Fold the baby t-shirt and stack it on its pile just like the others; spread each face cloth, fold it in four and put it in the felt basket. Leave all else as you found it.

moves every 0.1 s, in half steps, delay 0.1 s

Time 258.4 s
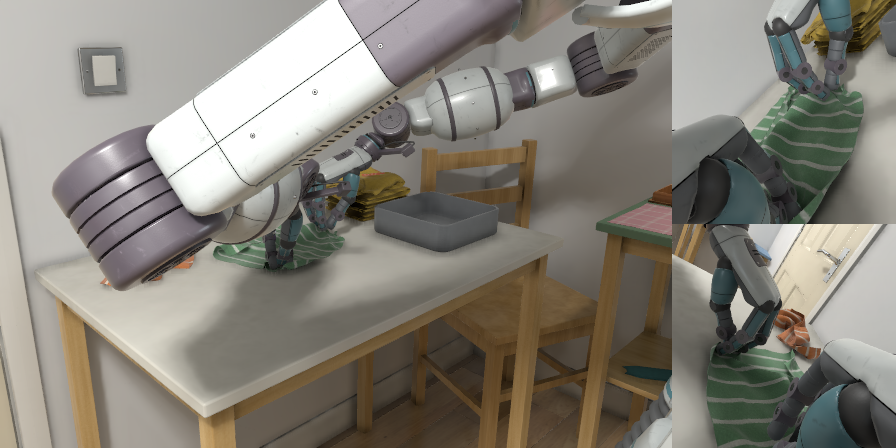C518 R493602559482598493408481466008t520544652i532572655m505571654e633520569 L473610519497599510530510405000t520435647i532441651m505435652e455542378

R504504502502508496500t501496501i499504500
R504504502502508494500t501497501i499504500m500504500
R504504502502508494500 Li500516492
R504504504502508494500t500497500i500503500m500504500 Lt508481490
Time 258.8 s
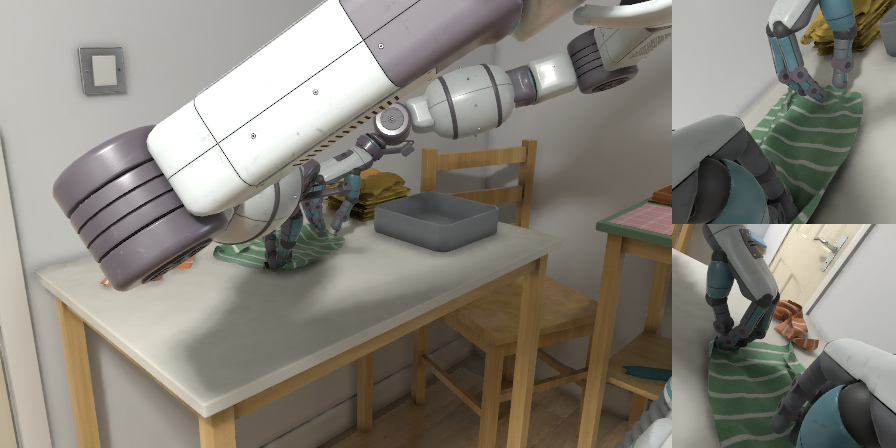C518 R494603559485599496405485471017t520539653i531577655m505576655e633518569 L473610519497599510530510405000t517436647i529441651m504434653e455542378

R504504504502508494500m500502500
R504504504502508494500t501496500i500504500m500504500e496486506 Lt507482490i498515492
R506504502502508492500t501499500i499501499m500501499
R506504502502508492500t501497501i499503500m500504500
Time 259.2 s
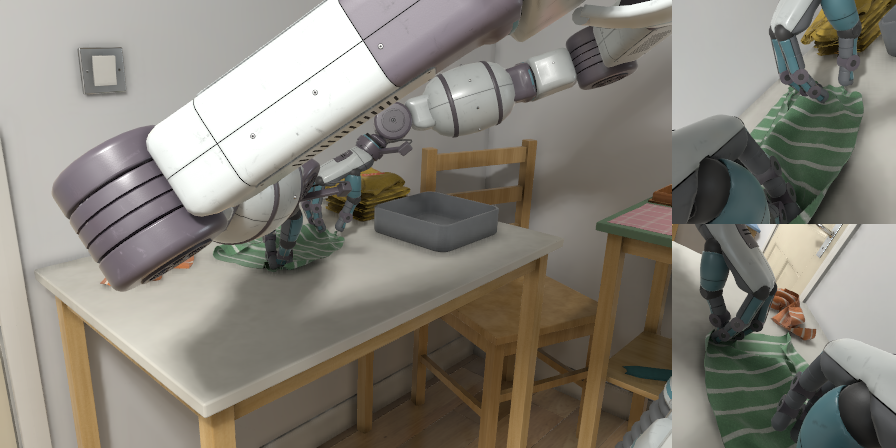C518 R496604560490599498403490477024t521536653i530580655m505580655e633516570 L473610519497599510530510405000t519435647i531441651m505434653e455542378

R504504502502508494500t500499500i499501500m500502500
R504506502502508494500t500496500i500504500m500505500
R502504504502508494500t500498500i500502500m500501500
R502502502500506496500t500495500i500505500m500504500
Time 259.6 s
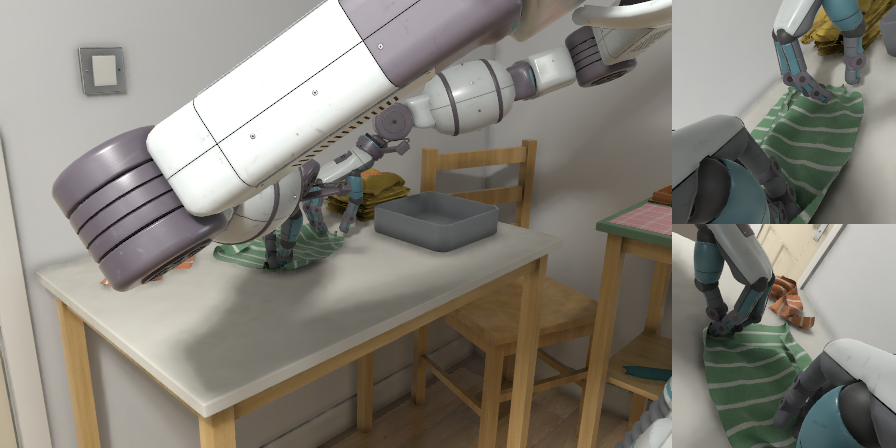C518 R497604560494600499402494483030t521533653i530583655m505584654e632516571 L473610519497599510530510405000t519435647i531441651m505434653e455542378

R502504502500504496500t500498500i500502500m500501500
Rt500495500i500504500m500504500
R500502500i500503500m500504500
Ri500503500
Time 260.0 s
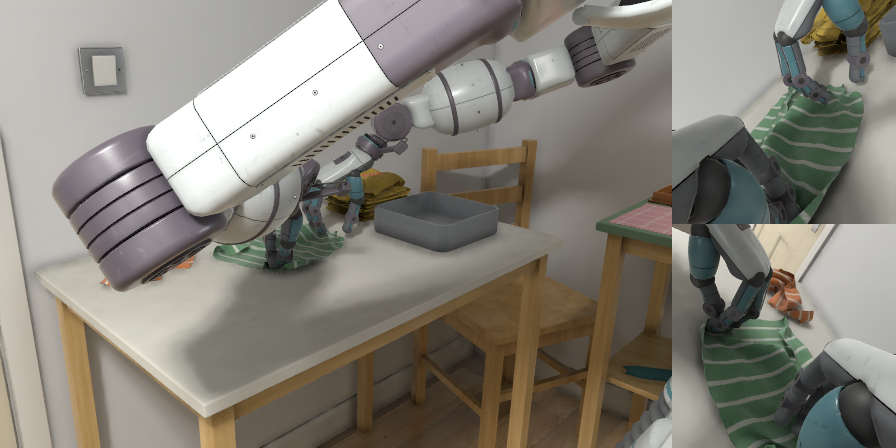C518 R497605560496600499401496484038t521529653i530587655m505587654e632516571 L473610519497599510530510405000t519435647i531441651m505434653e455542378

hold
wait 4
R500508500
R500514500
R500520500500500498500
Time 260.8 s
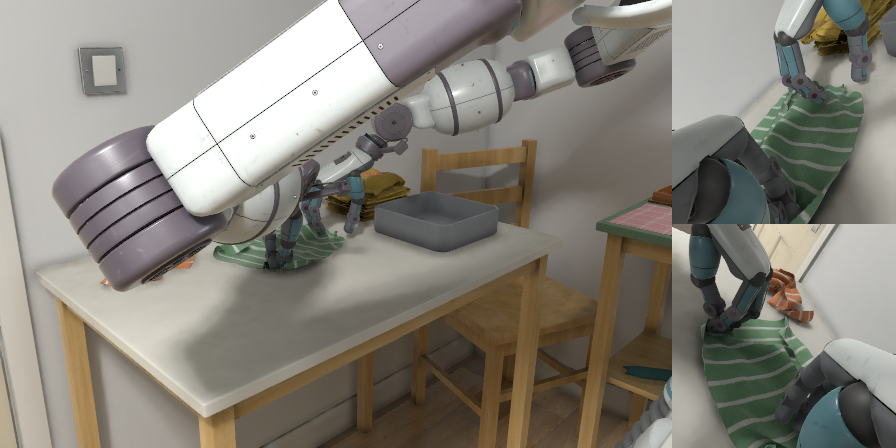C518 R497606560496600499401496484041t521528653i530588655m505589655e632516570 L473610519497599510530510405000t519435647i531441651m505434653e455542378

R500520500
R500518498
R500514498
R500512500t501500500
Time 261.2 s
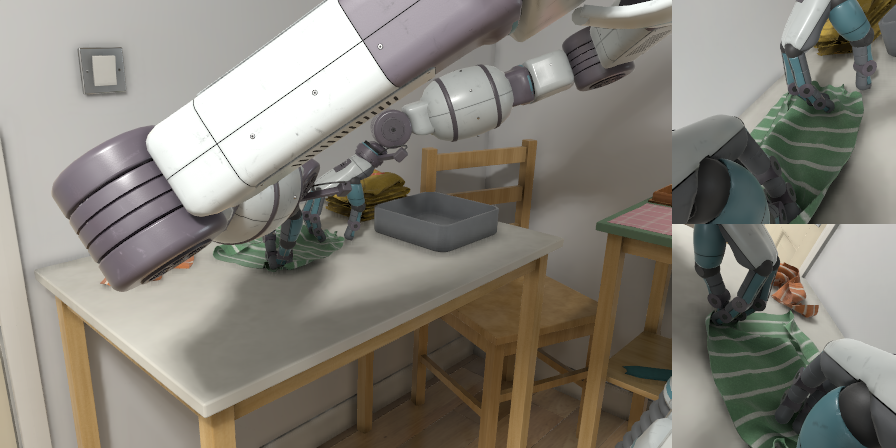C518 R497609560497600500401497484041t521527653i530588655m505589655e631517570 L473610519497599510530510405000t519435647i531441651m505434653e455542378

R500508500
hold
R498504500
hold
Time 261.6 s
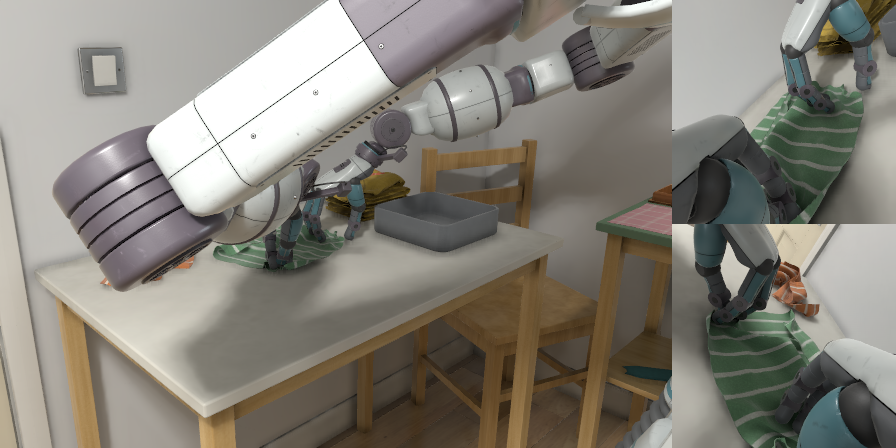C518 R498609560498600500401498484041t521528653i530588655m505589655e631517570 L473610519497599510530510405000t519435647i531441651m505434653e455542378

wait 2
Rt501501500i500498500m500498500
R500504500500500502500t501503500i500497500
Rt501509499i500494499m501497499
R498504500500500504500t502517497i500489498m501495499
Rt502519496i500489497m500494498
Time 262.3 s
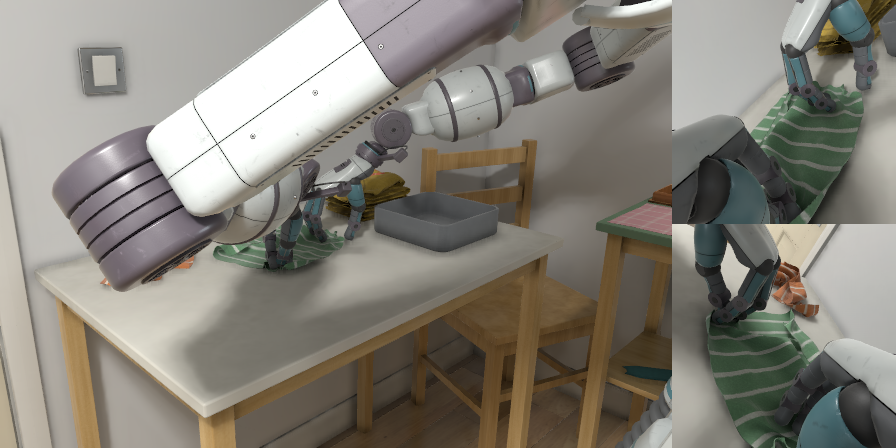C518 R498609560497600500401497484034t521531653i530584654m506586654e631518570 L473610519497599510530510405000t519435647i531441651m505434653e455542378

R498504500t502519495i500488497m500492498
R498502500498500502500t501513496i500491497m500493498
Rt500507498i500494499m500495499
R500504500500500502500t500502500m500497500
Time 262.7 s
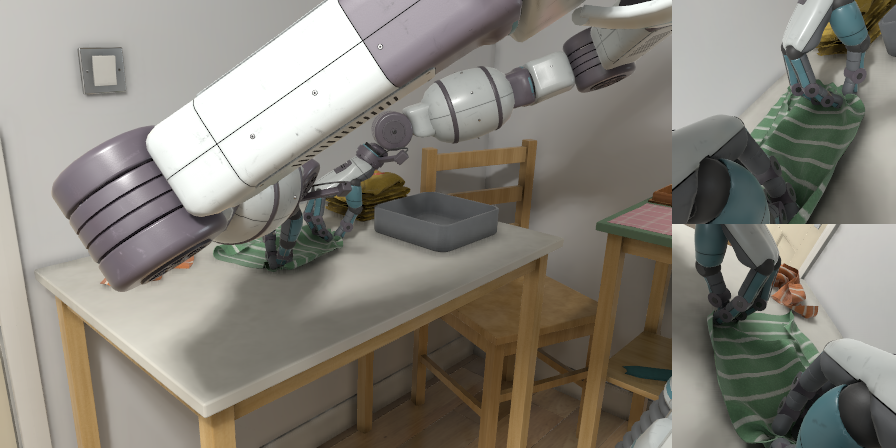C518 R497609560495600499401495484003t523551648i530571651m506578652e632518570 L473610519497599510530510405000t519435647i531441651m505434653e455542378

R500506500t499500501i500498500
R500508500500500502500i500498500m500498501
R498508500t499499501
Rt500501500i500497500
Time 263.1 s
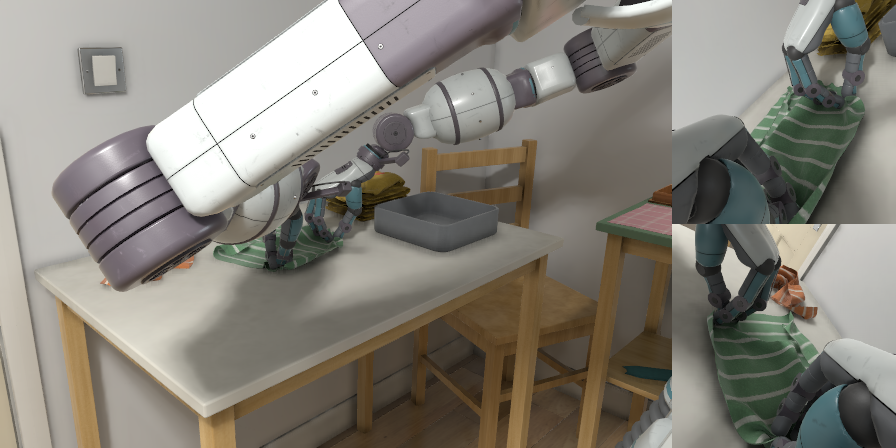C518 R497610560494600499401494484002t523551649i530571652m506575652e632518569 L473610519497599510530510405000t519435647i531441651m505434653e455542378

Rt500500501i500498500m500499500
R500508502498500502500t500504499i500495499m500497500
Rt500506499i500495499
R500508500t501511496i499491497m500495499
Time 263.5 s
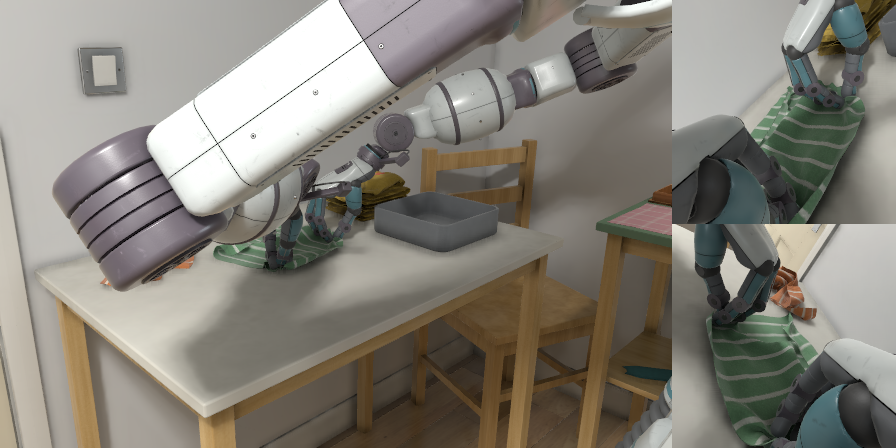C518 R497610560493600499401493484000t523551650i530570652m506573653e633518569 L473610519497599510530510405000t519435647i531441651m505434653e455542378

R498506500500500502500t501512496i499490497
Rt501516494i499487495m500494498
hold
R498504502500500502500t502522491i500483493m500494498
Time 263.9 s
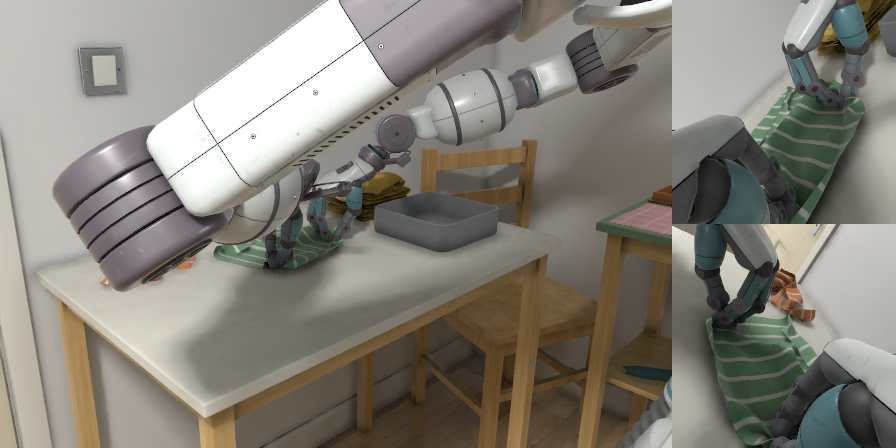C518 R497610560492600499402492484000t523552650i529569653m506568652e633519569 L473610519497599510530510405000t519435647i531441651m505434653e455542378

hold
Rt503526488i500480491m501494497
R500506500t503526488i499478491m501493497
R500506500500500502500t504526488
hold
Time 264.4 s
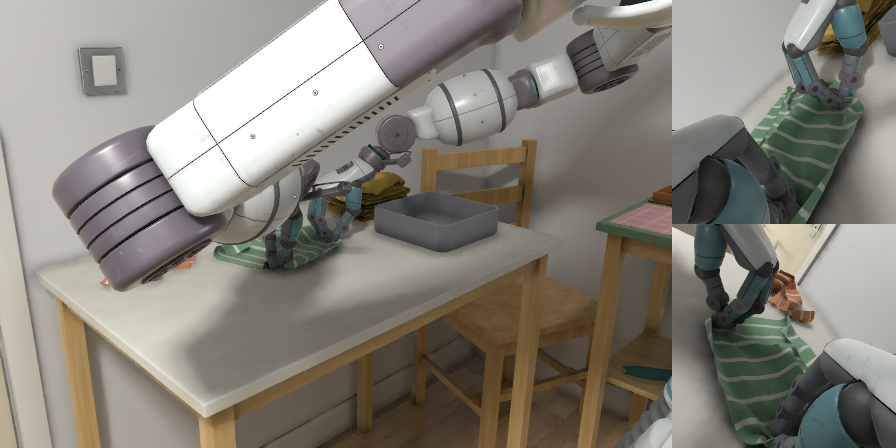C518 R497610560491600499402491484000t521553650i527569653m506567652e633519569 L473610519497599510530510405000t519435647i531441651m505434653e455542378

Rt505527487i503478490m500492497
Rt505527487i503479491
hold
Rm501492497
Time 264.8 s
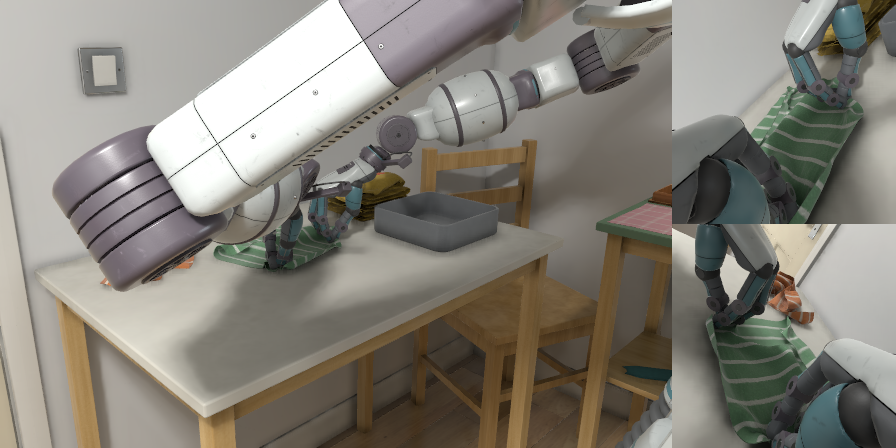C518 R497610560490599499402490484000t523558649i535564653m506566652e633519569 L473610519497599510530510405000t519435647i531441651m505434653e455542378

R500504502
Ri494481491
hold
Rt503524488
R500502500 L500504500
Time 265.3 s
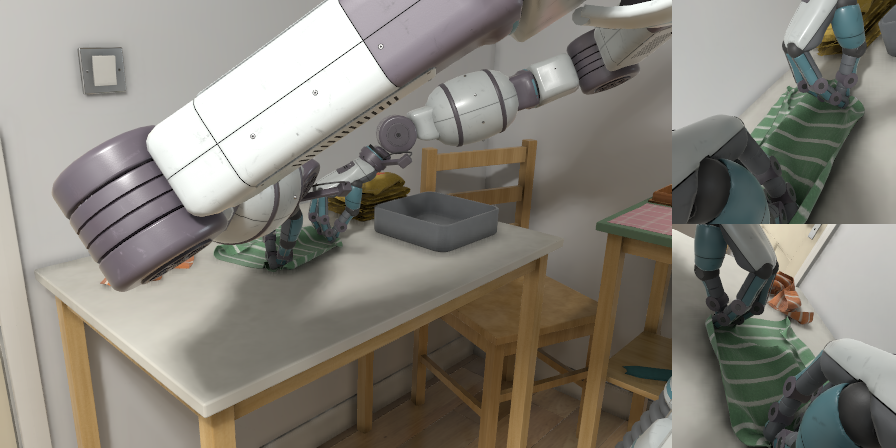C518 R497610560490599499402490484000t522559649i536563653m506566653e634519569 L473610519497599510530510405000t519435647i531441651m505434653e455542378

R502498500m501491496 L500500500
R504492500 L502494500
R504486500 L502486500
R504480498m500490495 L502480500
R504478496 L504478498
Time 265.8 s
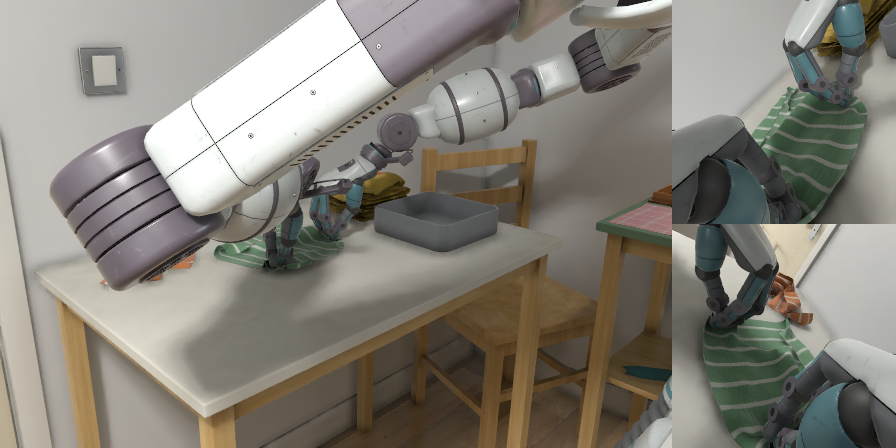C518 R497607560490599499402490484000t522560648i536563653m507566653e635517570 L473608519497599510530510405000t519435647i531441651m505434653e454541377

R506478496 L504480498
R506482498t504522489i493483492 L502482498
R504490500
Ri495481491 L500498500
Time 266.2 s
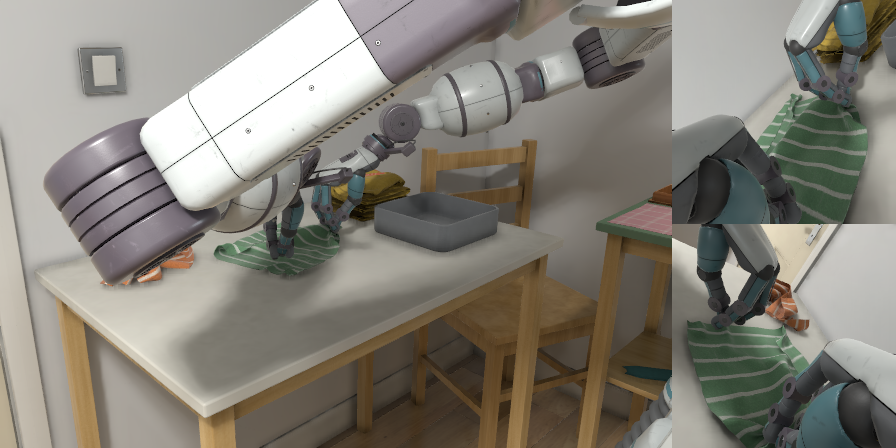C518 R498603559490599499402490484000t520561648i531565654m505566653e637516570 L473604518497599510530510405000t519435647i531441651m505434653e453540377

Rt507523488i500477489
Lt506484491i498514493
R500500500m501489494 Lt504490495i499509496m501508497
Lt503497497i500505498m500505498
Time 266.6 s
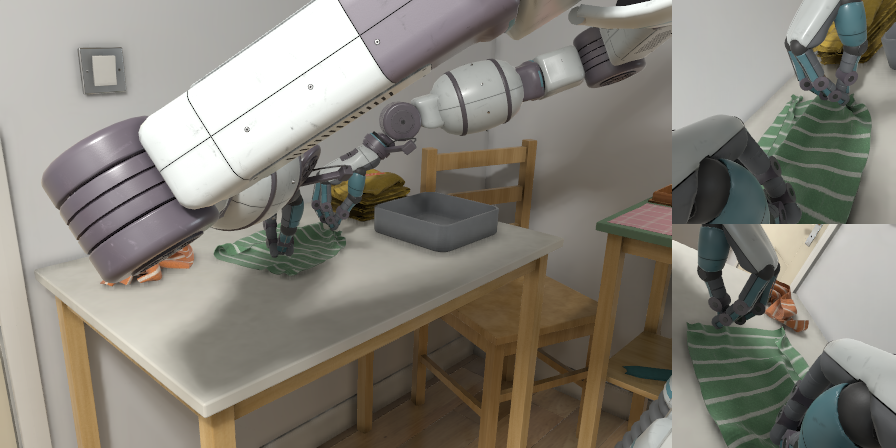C518 R498603559490599499402490484000t517561648i529564653m505567654e637516570 L473604518497600510530510405000t518436647i529441651m505434653e453540377

Lt503503500i502500501m500503500
R498502500t508518492i500482492m502491496 Lt501505500i501499501m500502500
R490500500500500498500t508521490i499480490m502490495 L502500500t500510502i501494503m500498501
R484500500500500496500t507519491i497482491 L504500502t499517504i502488504m499493502
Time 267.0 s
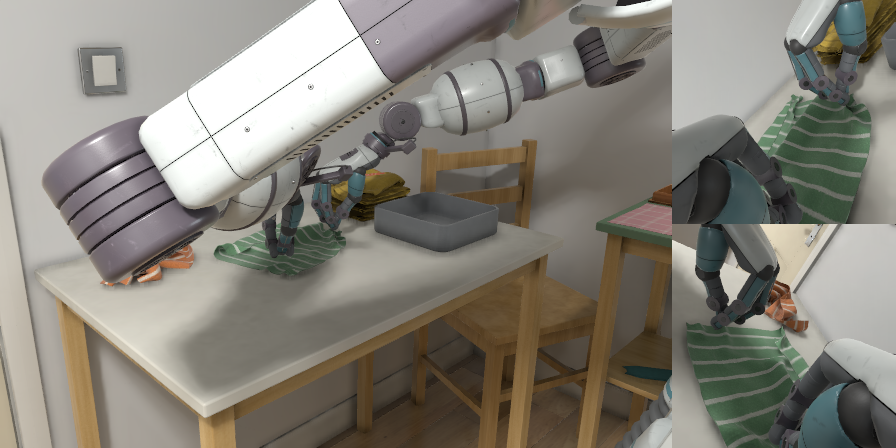C518 R498603559490600499402490484000t519562648i534560652m505567654e636516570 L473604518497600510530510405000t519438646i532442652m504435653e453540377

R482500500502500494500t503504497i496497498m501495497 Lt499520505i503485506m499491503
R484500500502500494500t501489503i498509503m500502500 L504502502t498521504i503484505m499490503
R484498500500500494500t501481505i499514504m500505501 Lt500513503i501490502m501495501
R484500500t501482505i501513504 L504500500t501505502i499494501m501497500
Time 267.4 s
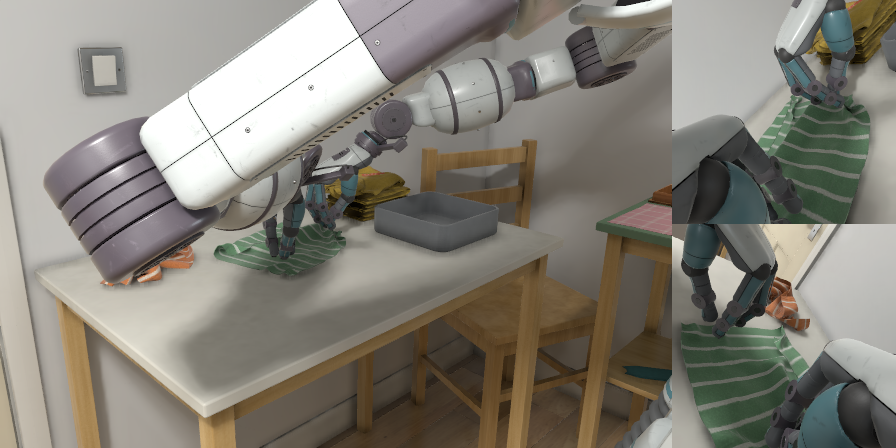C518 R495602559494600500401494484000t518561647i531560652m505568654e631516570 L474604519497600510530510405009t517457650i535428658m503426656e454540378

R484500498500500496500t502482505i502513504m500504501 L504500500t502502502i499492501
R486504498502500496500i500506502 L504502502500502500500t502502501i498494498m501498499
R492510500502500496500t501497501 L502504504498504500500t502502501m501498500
R498518502i498500500 L502506504494506498500t502500501i498498498m501499500
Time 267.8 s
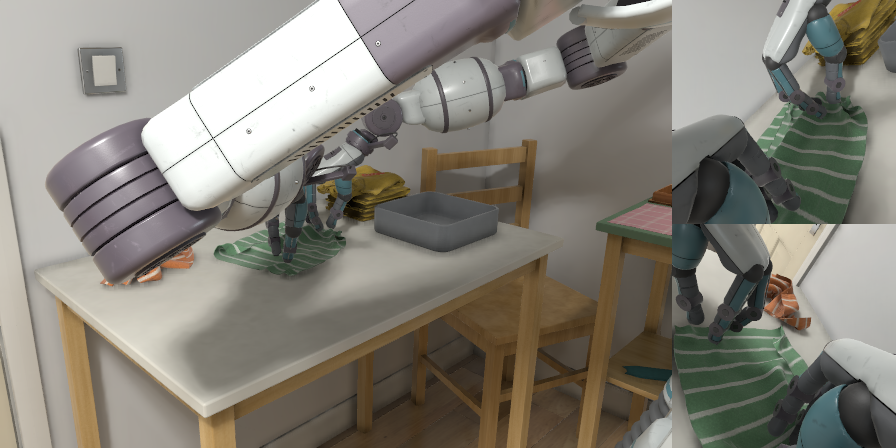C518 R492603559497600500401497484009t519544652i532573656m505573655e627517570 L475604519497600509529510405015t519460652i532425657m505424655e453540378

R498518502500500498500i499499499m500499499 L502506506494508498500t501503501i499496499m500497500
R498518500500500496500t501501500i499499499 L502506506494508498500t501502500m500497499
R498520500 L502506504496508498500t501504500i500496499m500496499
R500516502t501499500i499502500m501502500 L502504504496508498500t501501500i499499499m501499499
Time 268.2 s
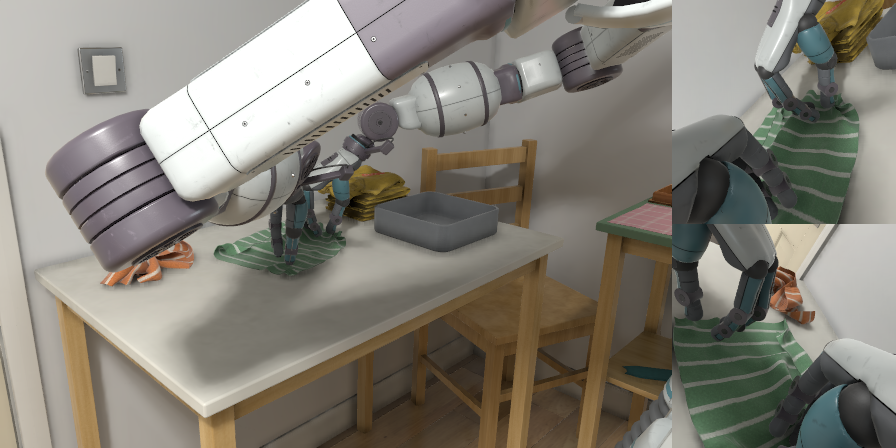C518 R491606560500600500401500484008t520543653i531572655m505572654e625519570 L475605520499600505524505403021t520463653i531421655m505421655e452538381

R506508504t501499501m501502500 L502506502494508500500t501504501i499496500m501496500
R510502504t501497501i499503500m501503500 L502504504494508500500m500497500
R512500506m500502500 L502506504494508498500t500505500i500495500m500495500
R510500504t501497500i500503500m500502500 L502504504496506498500t500504500
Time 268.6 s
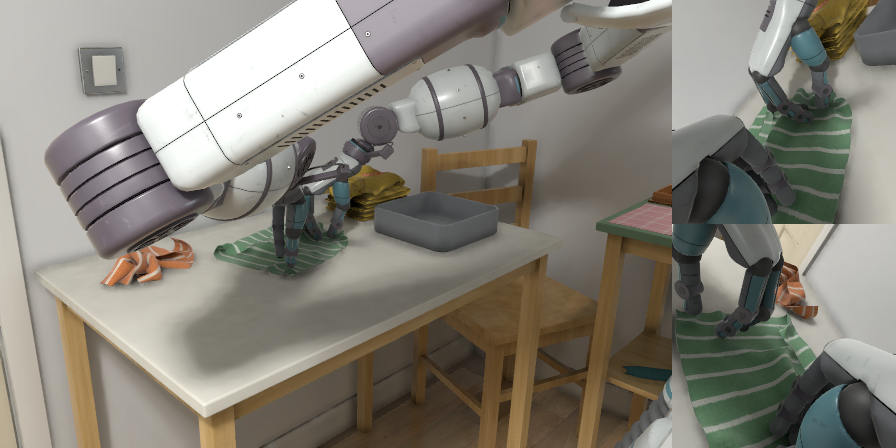C518 R493608560500600500401500484012t521542653i530574655m506574654e626519570 L476606520499600502518502402029t521467653i530417655m506417654e451536384

R508500504t500497500i500503500m500503500
R510500504t500498500i500502500m500502500 L500500500500502500500i500499500m500499500
R510500506t500497500i500503500m500503500
R510500506i500502500 L500500500
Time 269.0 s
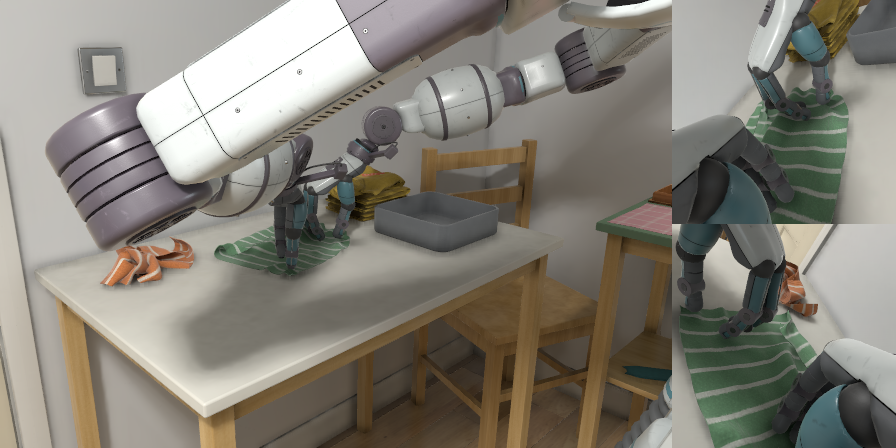C518 R495608561500600500401500484018t521539653i530577655m506577654e628518570 L476606521500600500515500401035t521470653i530415655m506415654e451535385

R510502506t500496500i500504500m500504500
R510500506t500498500i500501500m500501500
R510500504t500496500i500504500m500504500
R510500504t500498500i500501500m500501500
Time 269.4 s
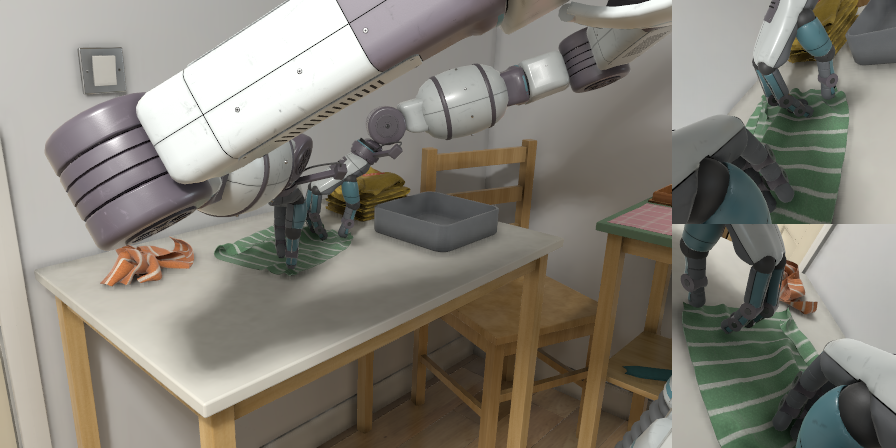C518 R497608562500600500401500484024t521536653i530580655m506580654e630518570 L476606521500600500515500401035t521470653i530415655m506414654e451535385

R510500504t500495500i500505500m500505500
R510500506t500499500i500501500m500501500
R510502504t500496500i500504500m500504500
R508502504t500497500i500503500m500503500
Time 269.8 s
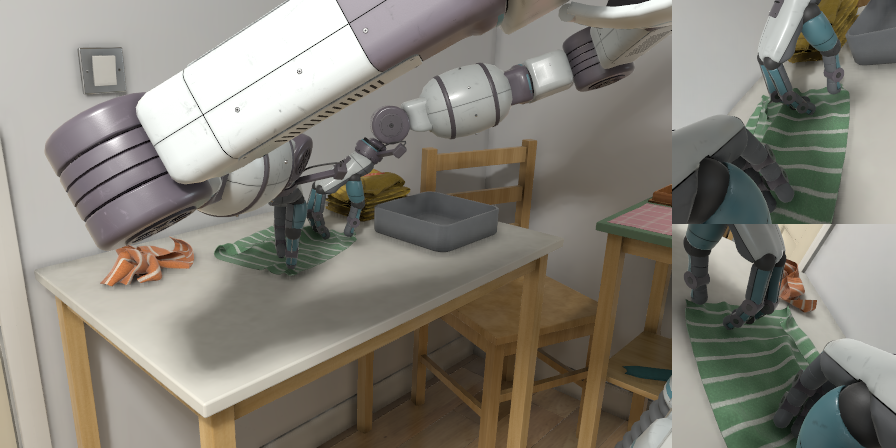C518 R499608563500600500401500484031t521532653i530584655m506584654e632517570 L476606521500600500515500401035t521470653i530415655m506414654e451535385

hold
hold
R500500500m500501500
hold
R500502500 L500504502
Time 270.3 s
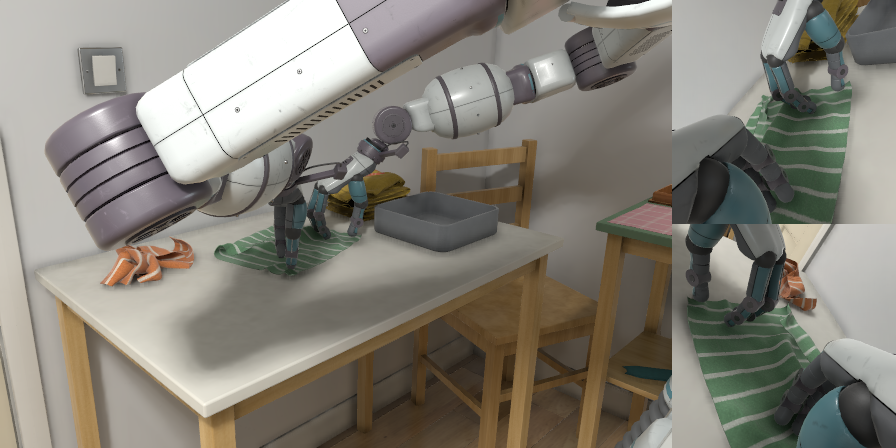C518 R500608564500600500401500484037t521529653i530587655m506587655e633517570 L476606521500600500515500401035t521470653i530415655m506414654e451535385

R502506500 L500510502
R502508500 L500516504
R502508500 L500518504
R502510500 L500516504
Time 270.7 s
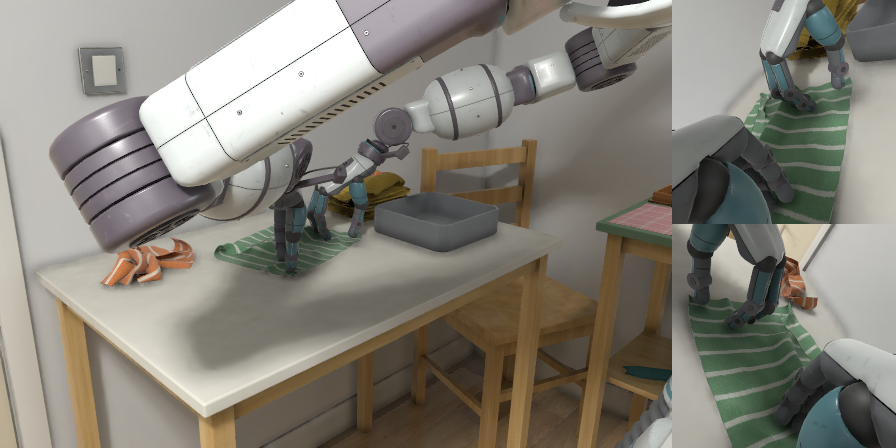C518 R500609564500600500401500484038t521529653i530587655m506587655e633518570 L476609521500600500515500401035t521470653i530415655m506414654e452537385

Rt501499500 L500514502
hold
Lt501499500
L498510500t502499500
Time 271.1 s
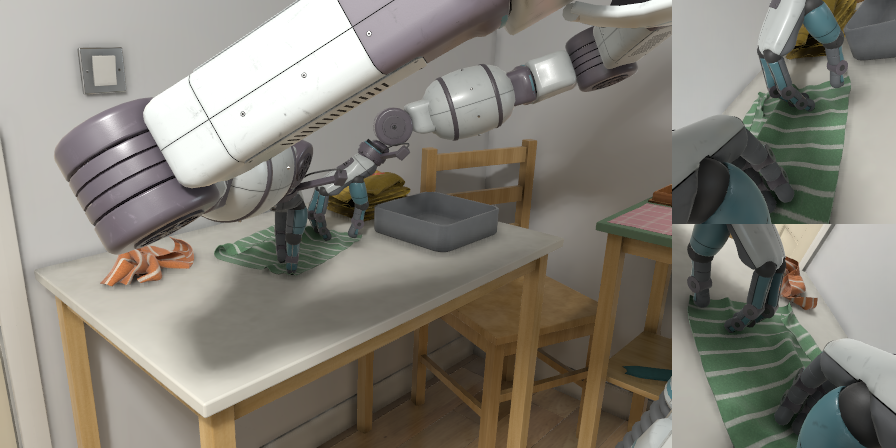C518 R500609564499600500401499484038t521529653i530587655m506587655e632518570 L476609522500600500515500401035t520471653i530415655m506414654e452537386

Ri500500499 L498508500
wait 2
Rt502498500 Lt502498500
Ri500500501 Lt503498500
hold
Rt501500500m500498500 Lt501499500i500501500
R502508502t500504500i500498500 Lt501494499i500504499m500501499
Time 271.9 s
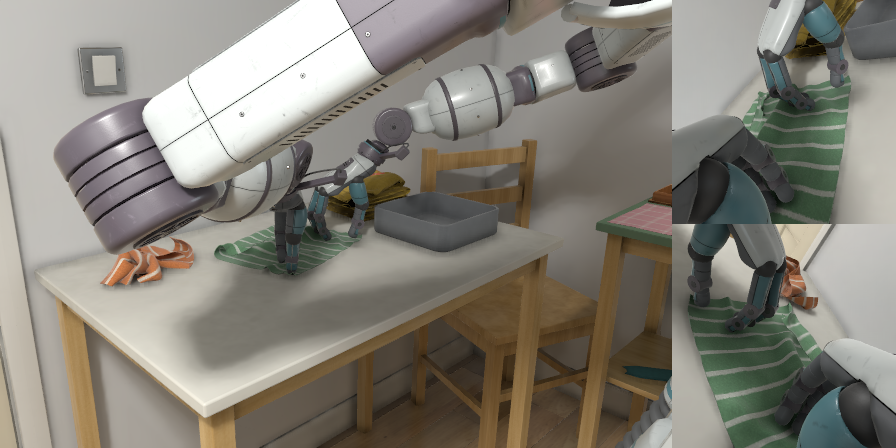C518 R500609564500600500401500484038t521529653i530586655m506587654e632518570 L476609522500600500515500401035t521470653i530415655m506414654e452537386

Rt501511498i500494498m500496499 L500506500t501490498i500507498m500503499
Rt501516497i500490498m500495499 Lt502486497i500508498m500504499
Rt501516497i500491498 L498506500t502487497i500507498m500504499
Rm500496499 L498506500t501490498i500505499m500504499
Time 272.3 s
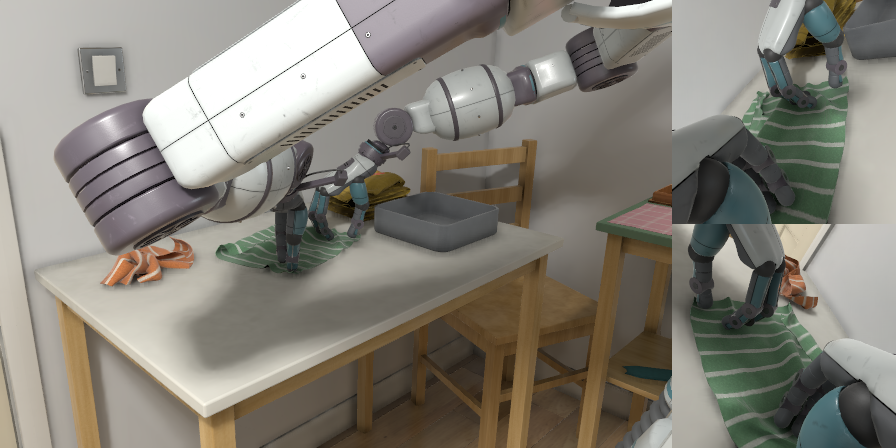C518 R500610564500600500401500484021t522539651i530579653m506582653e633518570 L476610522500600500515500401020t522460651i530422653m506418653e452537386

R500506500t500503500 L498506500t500496500m500503500
R502508500t500497501i500499500m500499500 Lt500500501i500501501
Rt499495502i500501501m500500501 L500506498t499504502i500499501m500501501
Rt499494502 L498508498t499505502
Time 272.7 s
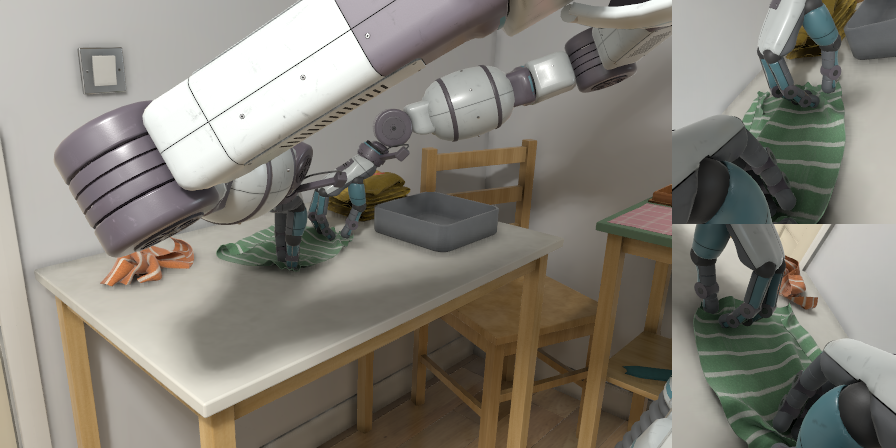C518 R500610564499600500401499484014t522545650i530577653m506580653e633518570 L476610522500600501515501401011t523454650i530425653m506420653e452537386

R502510500t499494502i500502501 L498510498t499505502i500498501
Lt499506502
Ri500502501
Rt500493502i500503501m500501501 L498510498t499508502i500497501m500499501
Rt499491502i500505501m500502501 Lt499510502i500495501m500498501
Rm500503501 Lt499510502i500494501
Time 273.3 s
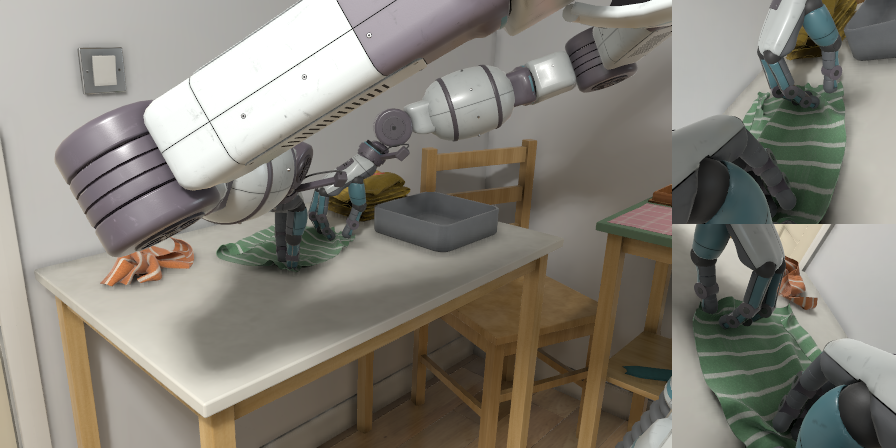C518 R500609564499600500401499484017t522542652i530578654m506580654e632518570 L476610522500600501515501401015t522457651i530423654m506420654e452537386

R504510502t499490502i500505501 L498508498t499510502i500494501m500498501
Rt500489502i500504501m500503501 Lt500510502m500498501
R502510502t500491502i500502501m500501500 Lt500509502i500498501m500499500
Rt500491502i500502501m500501500 Lt500508502
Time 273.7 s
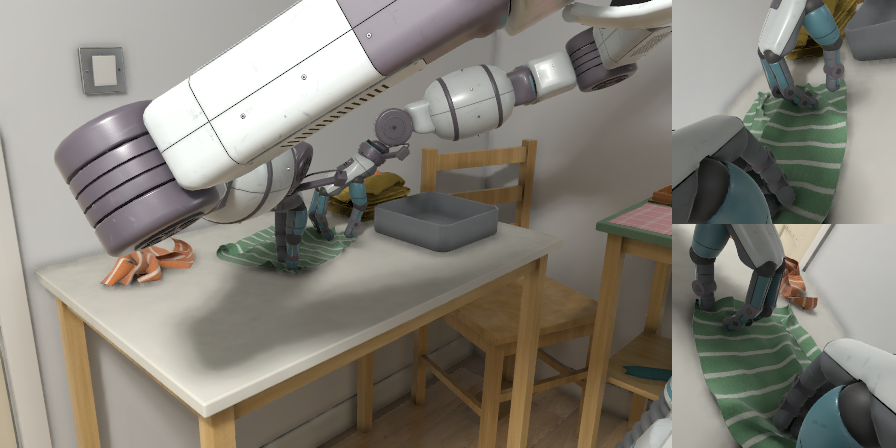C518 R500609564499600500401499484025t522537653i530582654m506582654e632518570 L476609522500600501515501401024t521463653i530418655m506419654e452537386

R502510500t500498501i500499500m500498500 Lt500502501i500502500m500502500
Rt500503500i500498500 Lt500497499i500503499
Rt501510498i500494499m500496499 Lt501490498i500507498m500504499
R502508502t501514496i500491497m500495498 L498508500t501486496i500509497m500505498
Rt501515496i500491497m500495498 Lt501487497i500508498
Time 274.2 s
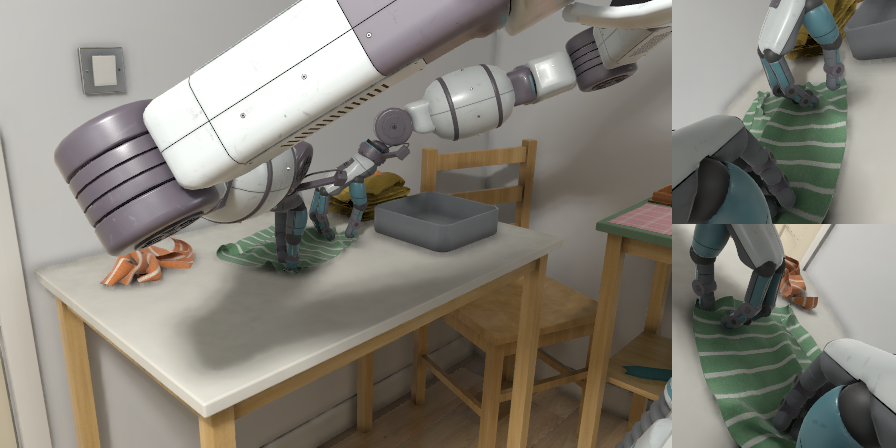C518 R500609564500600500401500484014t522544651i530578654m506579654e633518570 L476610522500600500515500401012t522456651i530425653m506422654e452537386

R500508502t500508498 L498506500t501491498m500504499
Ri500496500m500499500
R504508500t500499500i500498500 L500506498t500499500
Rt500497502i500499501m500500501 L500508498t499503502i500500501m500501501
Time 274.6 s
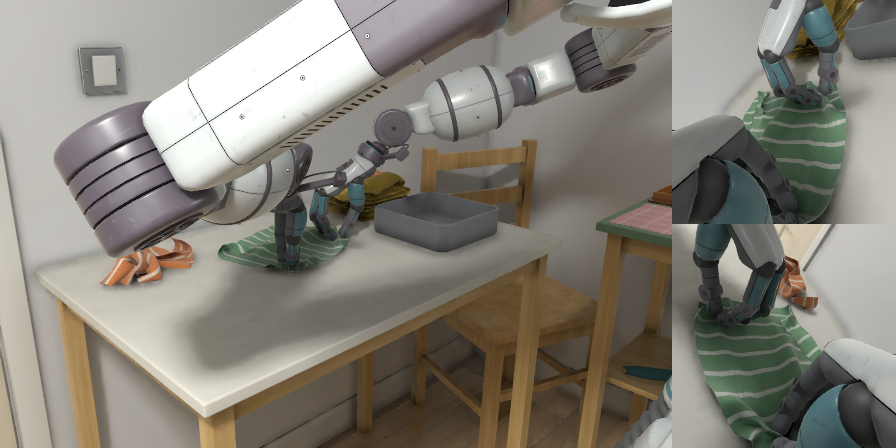C518 R500610564499600500401499484003t522551650i530573653m506576653e633518570 L476610522500600501515501401000t523447649i530429652m506426653e452537386

Rt500495502i500501501 Lt499506502i500498501m500500501
R502510502t499494502m500500501 L500510498t499506502
R502512502 Lt500505502i500498501
Lt500505502i500498501
Rt499495502i500503501 Lt500507502i500497501m500499501
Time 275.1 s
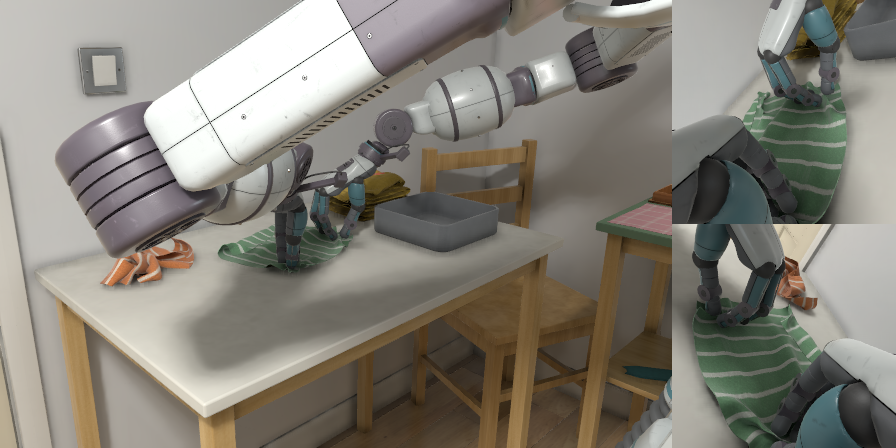C518 R500610564499600500401499484007t522547651i530573653m506575654e633518570 L476610522500600501515501401003t522450651i530428653m506426653e452537386

Rt499494502i500504501m500502501 L498510498i500495501m500498501
Rt500497501i500502500m500500501 Lt499510503i500497502m500499501
R502510502t500501500i500499500m500499500 L498510500t499510503i500497502
L498510500t499511503m500499501
Rt500505499i500496499m500498499 L498510498t500505502i500499501m500501501
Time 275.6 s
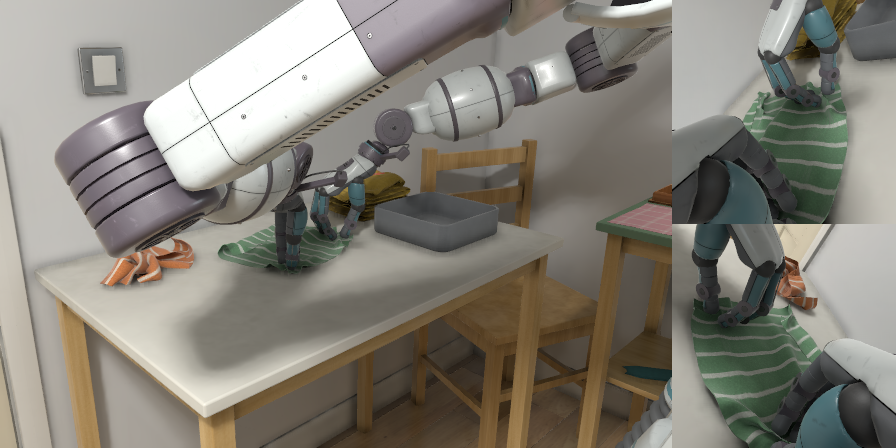C518 R500609564499600500401499484007t522547651i530574653m506575654e632518570 L476609522500600501515501401009t521455652i530426654m506425654e452537386

Rt501509497i500493498m500496499 L498510498t500499500i500502500m500501500
L498510498t501494499i500505499m500503499
R502508500t500505498 L498508498t501493498i500506498m500503498
Rt500506499i500495499
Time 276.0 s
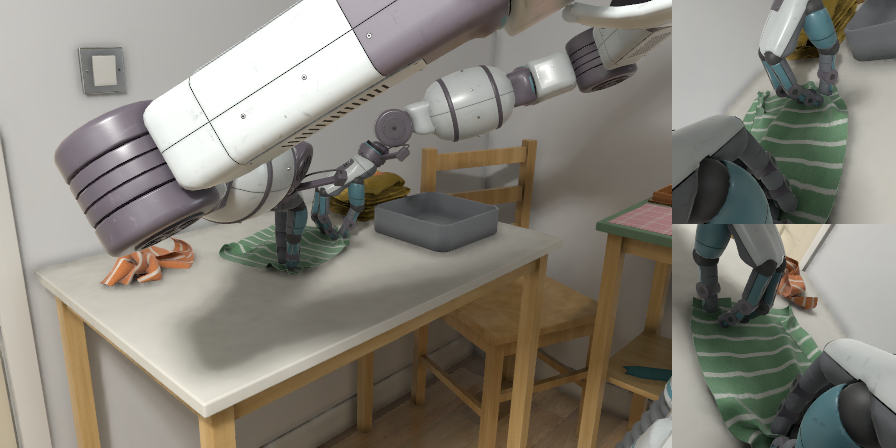C518 R500610564499600500401499484000t522552650i530571653m506572653e633518570 L476609522500600501515501401006t521453652i530428654m506426654e452537386

R502510500t501506498m500499499 Lt500498499i500503499
Rt501507498i499494499m500498500 Lt500496499i500504499m500502500
L500508498t501491497i500507497m500503499
Rt500508498i499494498m500498500 Lt501491497i500507497m500503499
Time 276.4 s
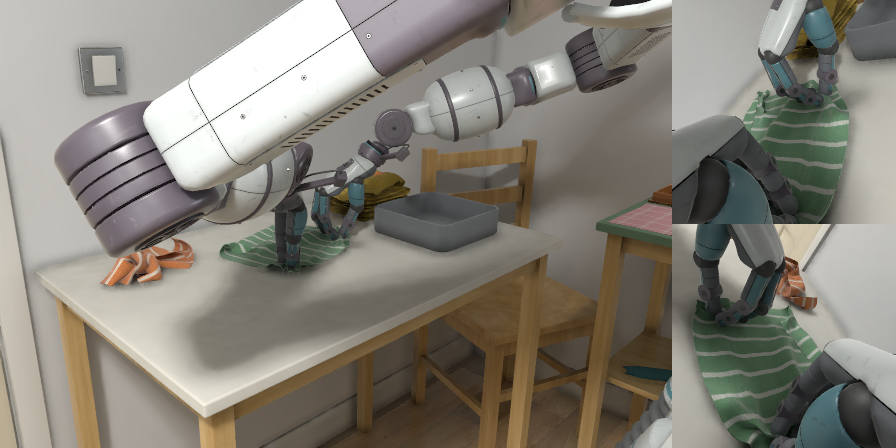C518 R500610564499600500401499484000t522552651i530570653m506571653e633518570 L476610522500600501515501401000t522448651i530431653m506429653e452537385

Ri500493498m500498499 L498508500
Rm500498499 L498508500t501496499i499505499
R502510502t501507497i500494498 L498510498
Rt501506498m500498500
Rt500505499i500495499m500499500 L496510498t501497499i500504499
Rt501508497i500493498m500498499 Lt502495498i500505498m500501500
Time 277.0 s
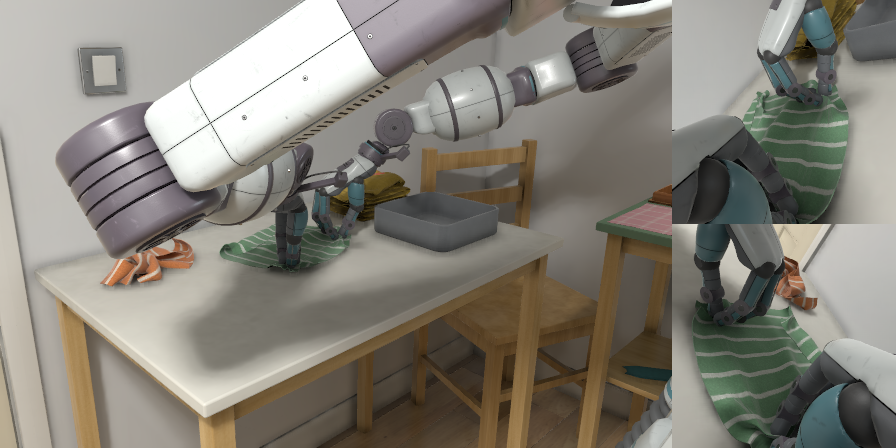C518 R500609564499600500401499484000t522552651i530570654m506569653e633518570 L476610522500600501515501401000t521446650i530433653m506432652e452538385

Rt501510497i500492498m500497499 Lt502494498
L498508498t502493498i500506498m500502500
L498508498t502493498
Rt501511496i499491497m500497499
Lt502492497i499507498m500501500
hold
hold
R502510502
L496510498
Li500507497
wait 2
Lm500501500
hold
R502508502 L498506498
R502504502 L498502498
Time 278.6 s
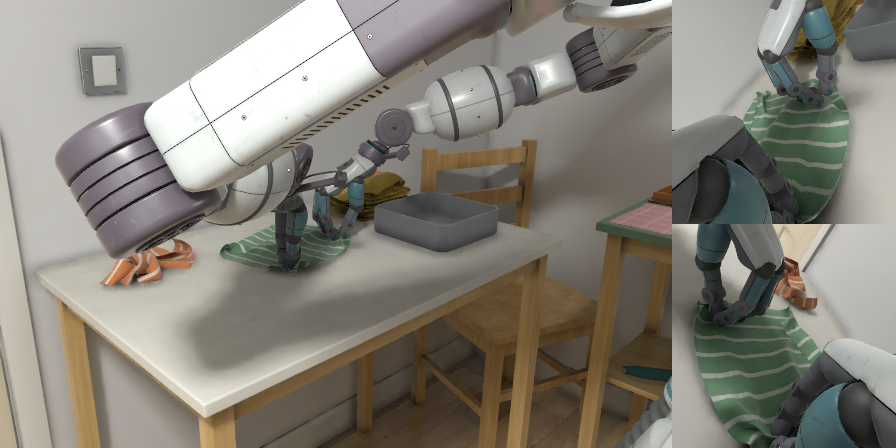C518 R500609564499600500401499484000t522551652i529570654m505568653e633518570 L476610522500600501515501401000t521445650i530433653m506433653e452538385

R502498502 L496498498
R502492502 L496490498
R502484500 L498484498
R502480498 L500480498
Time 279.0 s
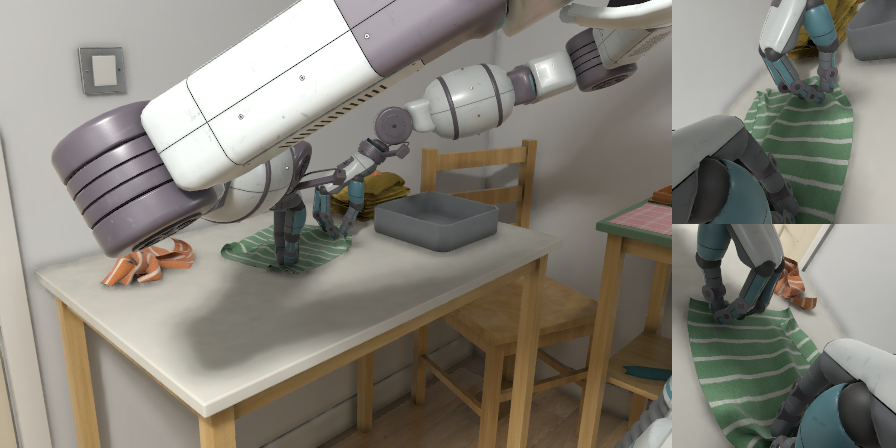C518 R500607564500600500401500484000t522551652i529570654m505568653e633517570 L476608522500600500515501401000t520445650i530433653m506433653e452537385

R500482498 L502482498
R500482500500500498500 L500480498t501508503i500497502m500498502
R500488500 L500488500t501505503i500500502m500501502
Lt501503503i500502501m500503501
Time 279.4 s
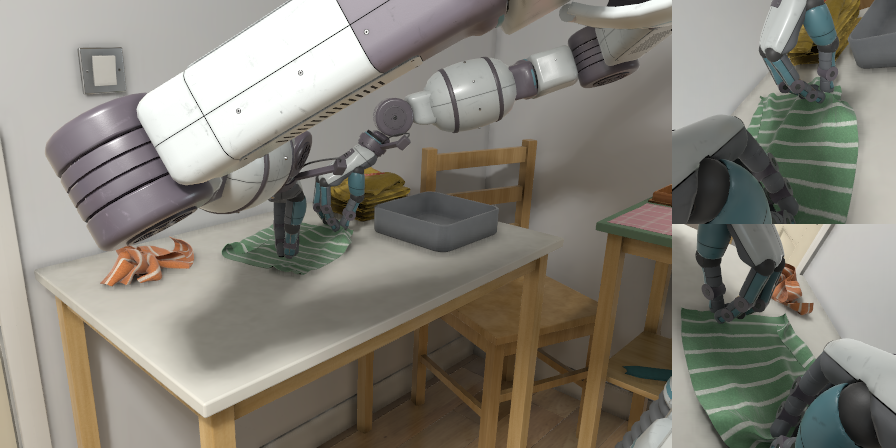C518 R500603564500600500401500484000t522551652i529570654m505568653e634516570 L476604521500600500515500401000t521449652i530431655m506432654e451535385

Lt501502501i500502500m500501500
Lt501493498i500506498m500503499
R500500500 L500500500t501487495i499510496m500504498
Lt501490496i499508497m500503498
L502502500500498500500t501496499i500504499m500500499
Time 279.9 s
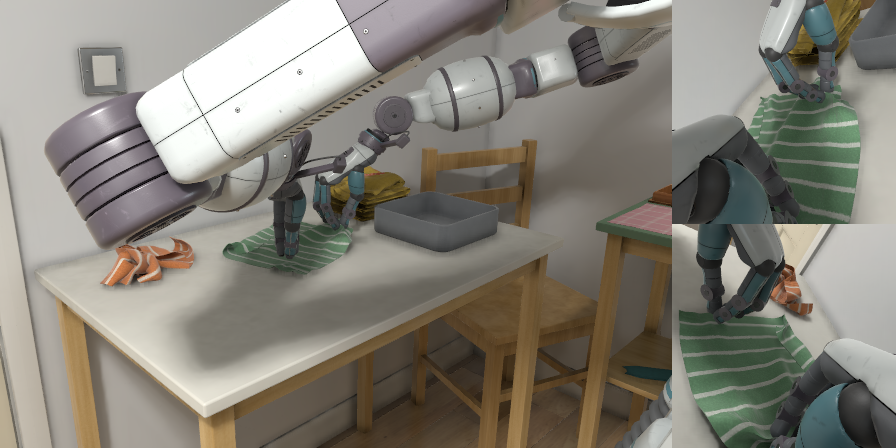C518 R500603564500600500401500484000t522551652i529570654m505568653e634516570 L476604521500600500515500401000t521447652i529434654m506437653e451535385

L506504502t501505501i500497500m500494501
L508506502498496500500t500508501i501495500m500493501
L510506502498494500500
L510506502i500497500
